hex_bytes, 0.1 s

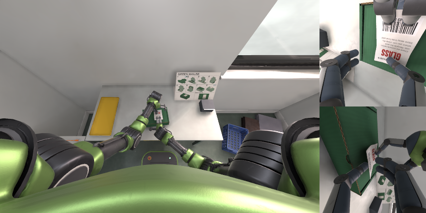R -11 886 340, -10 46 88, -5 -89 46, 15, tips 0 -18 147, 12 14 147, -12 14 147. L 10 890 435, 45 89 6, -88 45 -11, 64, tips 0 41 145, 12 -40 147, -12 -40 147. Base. Head 0 62. Camera 1007, 0 88 47, 100 0 0

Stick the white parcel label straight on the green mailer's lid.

800800800800800800FFF80080F7FD8008008008008008008047FE7FE800800800585800800800800800800800800800800800800800800
